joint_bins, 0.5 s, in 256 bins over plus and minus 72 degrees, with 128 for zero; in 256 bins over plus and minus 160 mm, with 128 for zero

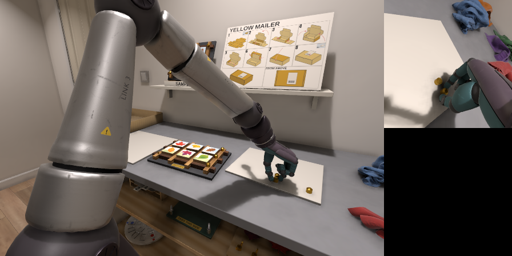R joints -23 29 -34 102 -22 29 63, 574 -104 844, 0 0 -100, 65 -76 0, 5, tips 15 32 124, 15 61 126, 7 44 74, -10 40 66, -22 40 60. Torso joints 529. Base. Camera 46 -220 1153, 71 64 -30, 67 -75 -1

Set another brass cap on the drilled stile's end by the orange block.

128 128 128 128 128 128 128 0 129 136 125 129 121 125 128 128 126 128 128 126 129 128 126 128 128 128 128
